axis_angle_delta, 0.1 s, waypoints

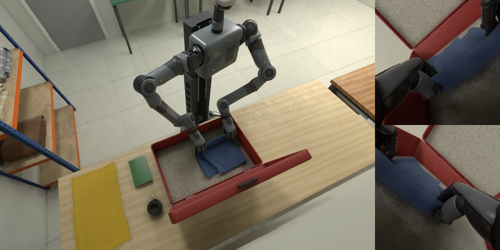R 378 -360 52, 18 -2 -98, 98 -12 18, 5, tips 17 40 122, 25 61 124, 6 62 125, -14 59 121. L 418 -169 49, 17 -4 -99, -96 23 -17, 6, tips 17 -39 122, 25 -61 125, 6 -62 125, -14 -59 121. Base. Camera 769 -710 1172, -45 29 -85, 60 80 -4

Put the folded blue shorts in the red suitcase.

right position: -0.8 0.2 -0.1; rotation: 0.08 1.00 0.02 2.9; gripper: 2.7; thumb: -0.1 -1.5 0.2; index: 0.0 0.5 0.0; middle: 0.0 0.5 0.0; ring: 0.0 0.9 0.0
left position: -0.7 0.1 -0.1; rotation: 0.25 0.97 0.00 2.8; gripper: 2.7; thumb: -0.1 1.5 0.2; index: 0.0 -0.6 0.0; middle: 0.0 -0.5 0.0; ring: 0.0 -0.8 0.0
base: 0.0 0.0 -0.1
